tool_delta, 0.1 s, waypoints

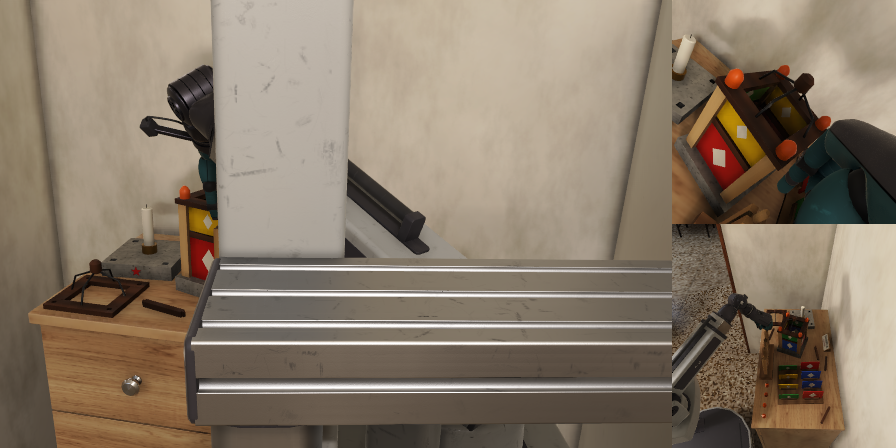R -185 324 1016, 1 100 0, 17 0 99, 18, tips 15 22 122, 16 73 123, 6 36 87, -8 31 78, -18 32 71. Base. Camera 1492, 1 33 95, 100 -3 0

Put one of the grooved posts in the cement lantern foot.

R500500520499500499490t500506500i500492499m500500501r500500499l501500500 B500500500
